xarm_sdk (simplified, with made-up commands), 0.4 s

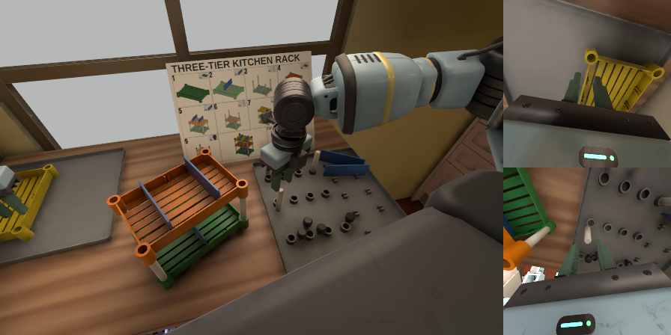R 409 -249 127, 0 0 -100, 30 -95 0, 32. L 630 362 76, 1 0 -100, 15 99 0, 24. Base. Camera 106 -33 545, 64 -29 -71, -41 -91 0
right.set_servo_cartesian([408.9, -249.1, 126.8, -179.9, 0.0, 17.7])
right.set_gripper_position(250)
left.set_servo_cartesian([630.2, 362.1, 75.6, 180.0, 0.5, 171.2])
left.set_gripper_position(187)
base.move(0.0, 0.0, 0.0)

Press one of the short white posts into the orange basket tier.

right.set_servo_cartesian([410.3, -250.4, 86.6, -179.9, 0.1, 17.7])
base.move(0.1, 0.0, 0.0)
